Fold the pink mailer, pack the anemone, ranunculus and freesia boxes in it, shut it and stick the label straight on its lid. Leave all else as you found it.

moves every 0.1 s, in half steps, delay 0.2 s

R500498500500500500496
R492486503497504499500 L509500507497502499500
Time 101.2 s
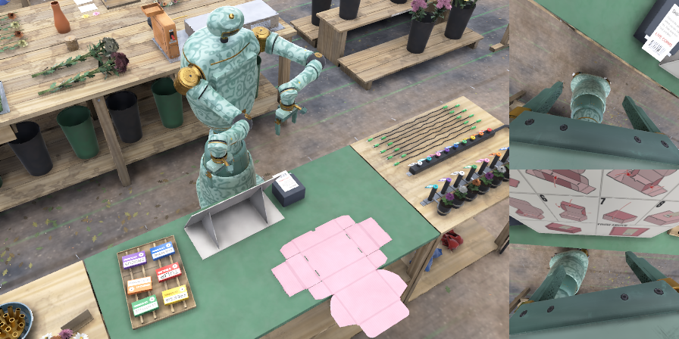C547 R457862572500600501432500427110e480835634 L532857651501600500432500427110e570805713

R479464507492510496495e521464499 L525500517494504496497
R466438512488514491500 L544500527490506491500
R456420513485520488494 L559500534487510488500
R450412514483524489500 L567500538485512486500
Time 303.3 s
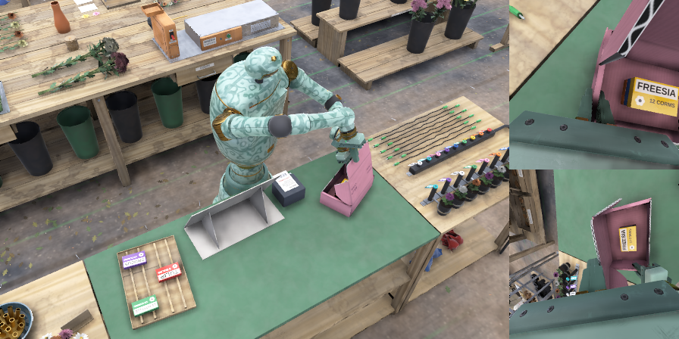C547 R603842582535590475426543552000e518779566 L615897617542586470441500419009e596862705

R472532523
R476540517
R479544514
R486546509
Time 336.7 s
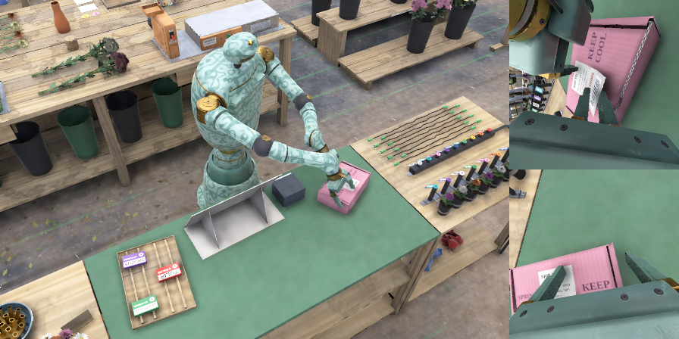C547 R600891570548586480444512418110e504826587 L594886598558571460442571540016e556852692

L489496510
L477492519
L473484526
L479476531500500500510
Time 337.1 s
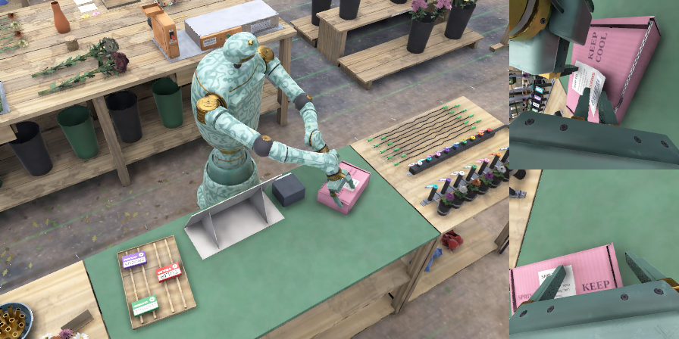C547 R600891570548586480444512418110e504826587 L592885600558570460442571540016e557854694

L499468545
L521462560501500502510e534504549
L539456573e540498560
L544454578502498499509e537496563
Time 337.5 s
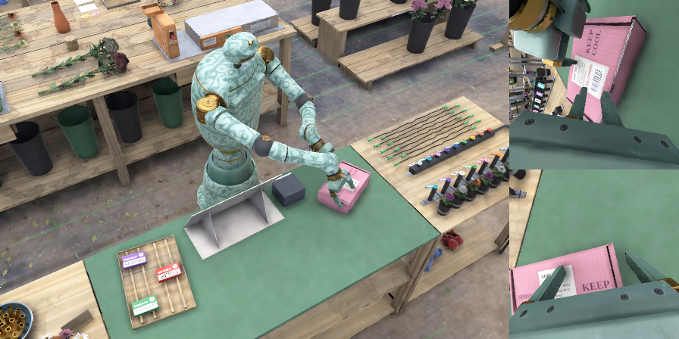C547 R600891570548586480444512418110e504826587 L590879608558570459442571540036e561856702

L547454579
L543456574500500500505
L537462561
R498508501 L527472546
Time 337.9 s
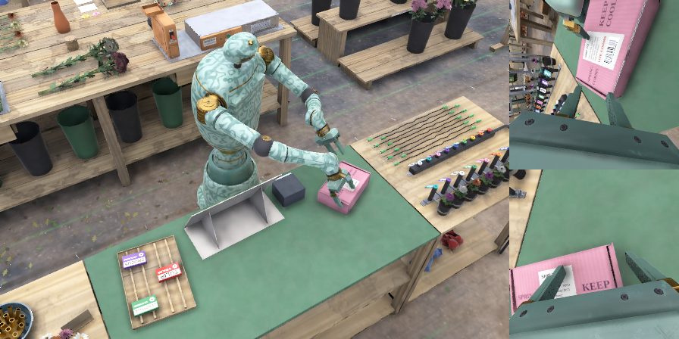C547 R600891570548586480444512418110e504826587 L598870624559570460442571540050e568856716

R489492506 L515486524
R479478514 L507494508
R467480520
R459498527
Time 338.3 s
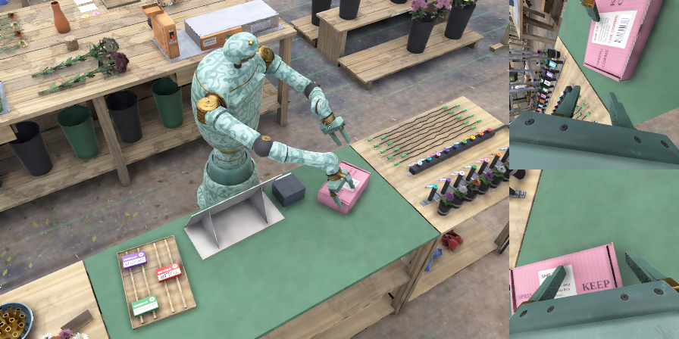C547 R599890571547586480444511418110e502824585 L603865632558571460442571540050e571855721

R469520520 L498500501
R486524509
R486502509
R478478514
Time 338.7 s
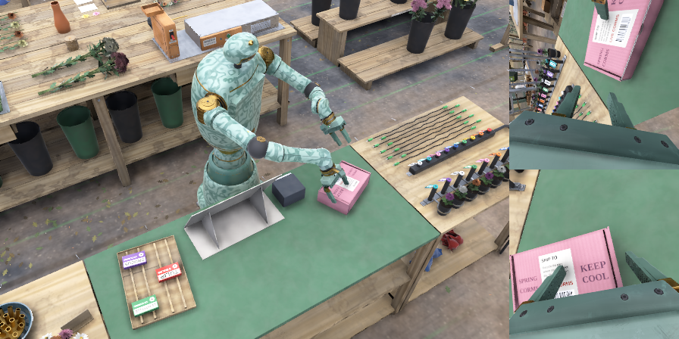C547 R593891575546586479444510418110e498822580 L603865632558571460442571540050e570855721

R468480522
R461500527
R471522519
R490524508
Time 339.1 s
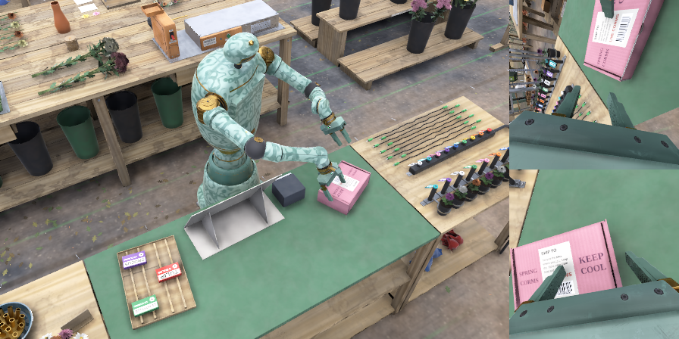C547 R588888579547586479444511418110e494819576 L603865632558571460442571540050e570855721

R496494501
R492456494
R473430478
R452420462
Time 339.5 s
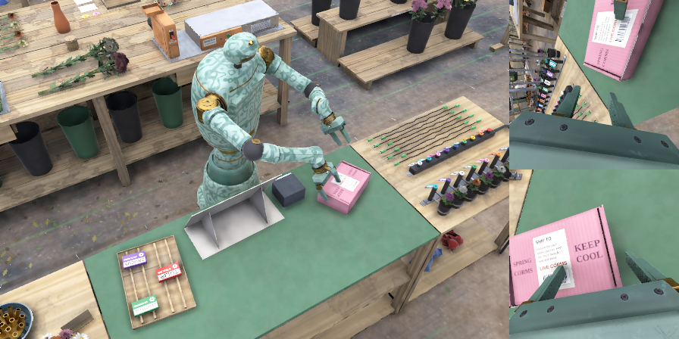C547 R585889580546586479444511418110e492817574 L603865632558571460442571540050e570855721

R440424451
R438428450
R449442459
R461456467
